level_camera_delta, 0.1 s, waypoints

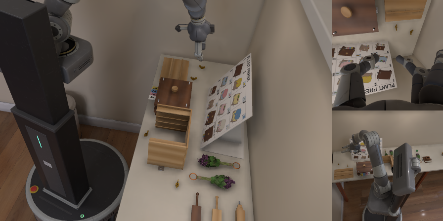R 229 742 1120, 27 95 17, 21 -23 95, 46, tips 0 -36 176, 30 124 157, 0 34 178, -30 122 160. Base. Camera 1006, 6 71 70, 100 -9 0

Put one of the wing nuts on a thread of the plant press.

R507492542510533508501t500500500i500500500m500499500r500504496 B501500500
